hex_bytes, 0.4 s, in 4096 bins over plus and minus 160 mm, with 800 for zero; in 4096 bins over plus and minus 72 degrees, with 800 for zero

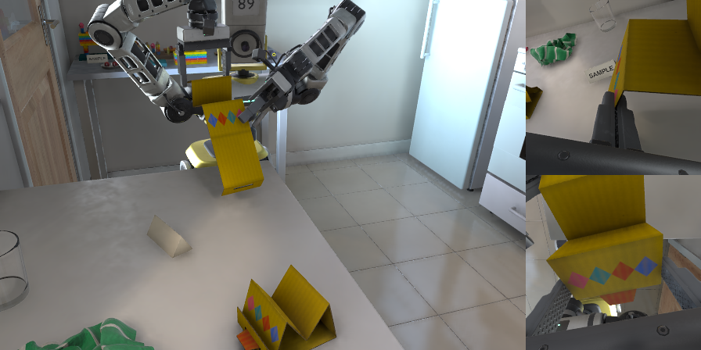R -136 260 1040, -1 100 3, -88 0 -48, 98. L -42 328 952, -62 43 -66, -39 56 73, 1. Base. Camera 507, 0 45 90, 100 -1 0

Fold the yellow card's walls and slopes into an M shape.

9B37FB7FC7FE85580033C79176984469F7F95B8FFF800800800
